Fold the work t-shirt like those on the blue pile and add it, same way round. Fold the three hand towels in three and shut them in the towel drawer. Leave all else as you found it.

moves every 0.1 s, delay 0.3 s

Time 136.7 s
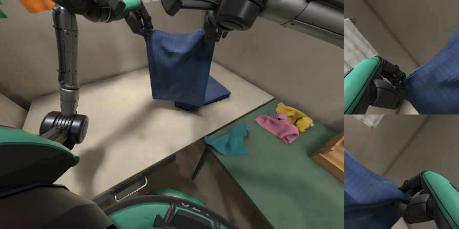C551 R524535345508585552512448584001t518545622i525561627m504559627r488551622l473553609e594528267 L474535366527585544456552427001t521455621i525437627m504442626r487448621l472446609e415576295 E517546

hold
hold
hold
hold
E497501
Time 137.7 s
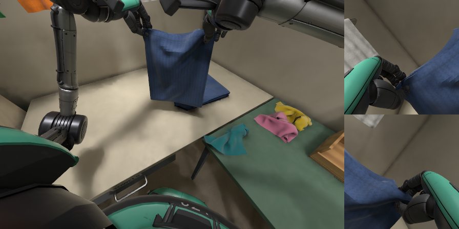C551 R522535346507585552511448585001t518545622i525561627m504559627r488551622l473553609e594528269 L472535366527585545457552426001t521455621i525437627m504442626r487449621l472446609e414576293 E516546

hold
hold
hold
hold
hold
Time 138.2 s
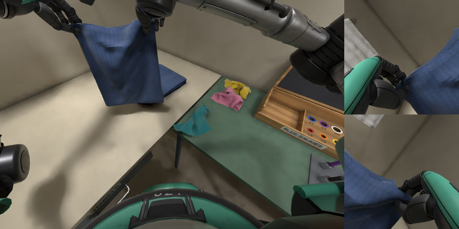C553 R477534347488585551479448583001t518545622i525561627m504559627r488551622l473553609e572527301 L422534347508585552487552416001t521455621i525437627m504442626r487449621l472446609e395575258 E495548

hold
hold
hold
B501500496
B505499484
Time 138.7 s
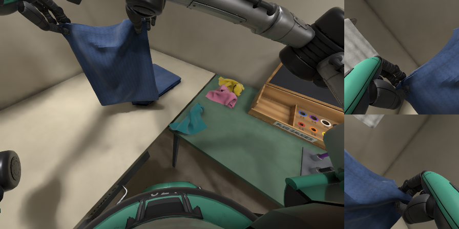C554 R473534346486585550477448582001t518545622i525561627m504559627r488551622l473553609e570527303 L419534345507585552489552415001t521455621i525437627m504442626r487449621l472446609e394575256 E493549

B511497466
B516495451
B518494444
B517494446
B513496458
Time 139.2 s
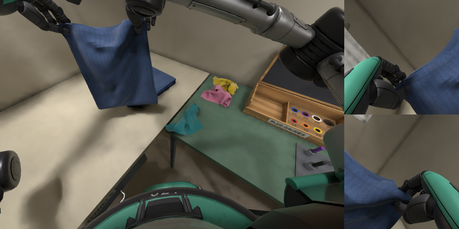C553 R473534346486585551477447582001t518545622i525561627m504559627r488551622l473553609e569527305 L419534345507585552490553416001t522455621i524437627m504442626r487449621l472446609e394575254 E493549

Lm500510495 B507498478
hold
hold
hold
Lt497477489
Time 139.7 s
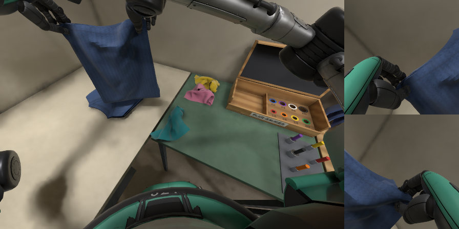C554 R473534346486585550477448582001t518545622i525561627m504559627r488551622l473553609e569527302 L419534345507585551489552415000t522455621i524438627m504442626r487449621l472446609e394575255 E493549

hold
Li495523491m501510495l501501500
hold
Li497524491
Lm501510495
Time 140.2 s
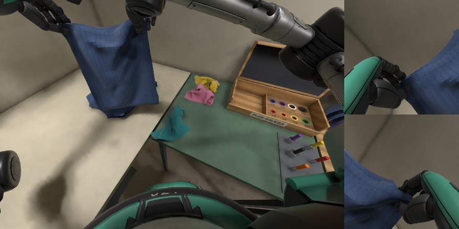C554 R473534346486585550477448582001t518545622i525561627m504559627r488551622l473553609e570527303 L419534345507585552489552415000t522455622i524437627m503442626r487449621l472446609e394575255 E493549

Lt500478488
Li501525491
hold
hold
Lt497476487r500501500l500501500 E502499
